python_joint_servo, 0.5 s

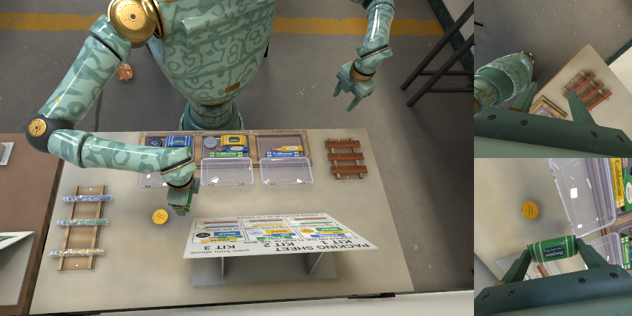R joints 55 65 -60 119 107 -111 35, 396 -316 98, 1 -1 -100, -77 64 -1, 87. L joints 60 63 -60 123 115 -117 4, 390 288 133, 0 -1 -100, 100 0 0, 60. Torso joints 354. Base. Camera 675 -378 883, -35 29 -89, 54 84 6
right.servo_j([0.957, 1.133, -1.047, 2.071, 1.863, -1.930, 0.610])
right.gripper.move(0.087)
left.servo_j([1.048, 1.099, -1.049, 2.143, 2.001, -2.046, 0.070])
left.gripper.move(0.060)
torso.move(0.354)
base.move(0.000, 0.000, 0.000)

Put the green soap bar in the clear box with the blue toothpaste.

right.servo_j([1.098, 0.840, -1.270, 2.175, 1.862, -2.044, 1.553])
right.gripper.move(0.076)
left.servo_j([1.048, 1.099, -1.048, 2.142, 2.000, -2.045, 0.068])
